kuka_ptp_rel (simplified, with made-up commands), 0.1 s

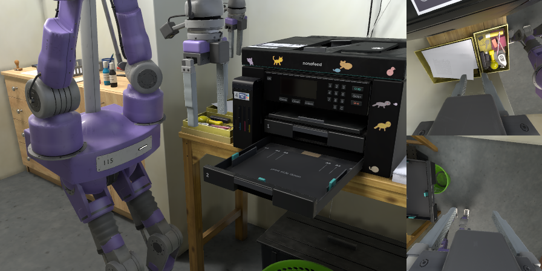R joints 2 20 84 1 82 -2, 527 -195 1044, 0 0 -100, 0 -100 0, 80. L joints 60 -13 96 -4 84 -68, 124 497 1043, -14 13 -98, -16 -98 -10, 32. Torso joints 287. Camera 952 -736 1251, -59 73 -34, 78 62 -4

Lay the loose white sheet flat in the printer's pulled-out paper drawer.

R: PTP_REL {A1 2.18, A2 -0.05, A3 0.11, A4 0.28, A5 0.04, A6 -2.20}
L: PTP_REL {A1 3.77, A2 0.23, A3 2.61, A4 1.46, A5 -2.15, A6 -4.46}
